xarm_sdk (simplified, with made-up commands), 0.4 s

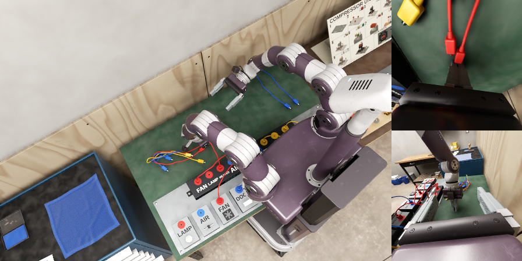R 456 37 214, -1 97 -23, 100 1 1, 94. L 416 162 13, -8 -34 -94, 98 -22 -1, 4. Base. Camera -119 465 1554, 37 -17 -91, -64 -76 -12
right.set_servo_cartesian([456.0, 36.8, 213.6, 177.9, -76.9, 92.8])
right.set_gripper_position(850)
left.set_servo_cartesian([415.6, 161.8, 12.9, -179.6, 20.3, 77.5])
left.set_gripper_position(35)
base.move(0.0, 0.0, 0.0)

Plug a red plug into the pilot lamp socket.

right.set_servo_cartesian([456.4, 37.2, 213.4, 178.0, -76.9, 92.7])
left.set_servo_cartesian([420.7, 141.8, 19.6, -179.8, 20.3, 77.4])
left.set_gripper_position(0)
base.move(0.1, 0.0, 0.0)
